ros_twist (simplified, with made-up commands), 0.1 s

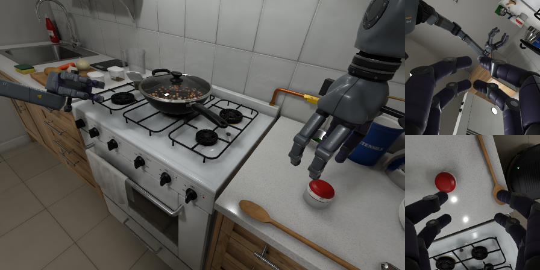R 631 -338 1092, -1 0 -100, -92 38 1, 79, tips 22 -49 176, 22 49 176, -22 49 176, -22 -49 176. L 492 289 1101, -6 -97 22, 86 -16 -48, 12, tips 22 20 173, 22 -11 172, -22 -11 172, -22 11 172. Camera 224 -290 1352, 69 43 -58, 57 -82 8

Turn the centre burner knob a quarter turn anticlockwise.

right_twist: {linear: {x: 0.035, y: -0.023, z: -0.025}, angular: {x: 0.00, y: -0.07, z: 0.61}}
right_gripper: {position: 0.080}
right_thumb: {thumb_x: 0.000, thumb_y: 0.000, thumb_z: 0.000}
right_index: {index_x: 0.000, index_y: 0.000, index_z: 0.000}
right_middle: {middle_x: 0.000, middle_y: 0.000, middle_z: 0.000}
right_ring: {ring_x: 0.000, ring_y: 0.000, ring_z: 0.000}
left_twist: {linear: {x: -0.047, y: 0.013, z: -0.071}, angular: {x: -0.66, y: 1.12, z: 0.13}}
left_gripper: {position: 0.017}
left_thumb: {thumb_x: 0.000, thumb_y: 0.095, thumb_z: 0.044}
left_index: {index_x: 0.000, index_y: -0.176, index_z: 0.059}
left_middle: {middle_x: 0.000, middle_y: -0.177, middle_z: 0.059}
left_ring: {ring_x: 0.000, ring_y: 0.179, ring_z: 0.059}
